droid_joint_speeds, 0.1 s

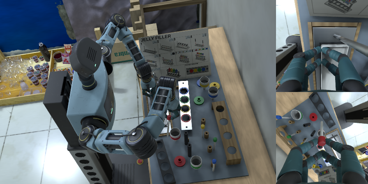R joints 121 28 -106 108 -64 82 97, 398 -55 305, 0 0 -100, -93 38 0, 12, tips 19 -15 130, 19 14 130, -19 5 127, -19 -5 127. L joints 79 84 -122 137 -128 63 69, 280 283 37, 6 1 -100, 99 8 6, 0, tips 18 5 130, 19 -7 130, -19 -7 130, -19 5 129. Torso joints 742. Base. Camera 432 -915 1601, -12 61 -79, 99 1 -14

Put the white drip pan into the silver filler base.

[0.00, 0.02, 0.00, 0.01, 0.00, 0.00, -0.01, 1.00, 0.000, 0.000, 0.000, 0.000, 0.000, 0.000, 0.000, 0.000, 0.000, 0.000, 0.000, 0.000, -0.01, -0.10, 0.01, 0.01, -0.01, 0.03, 0.11, 1.00, 0.000, 0.000, 0.000, 0.000, 0.000, 0.000, 0.000, 0.000, 0.000, 0.000, 0.000, 0.000, 0.000, 0.000, 0.000, 0.00]
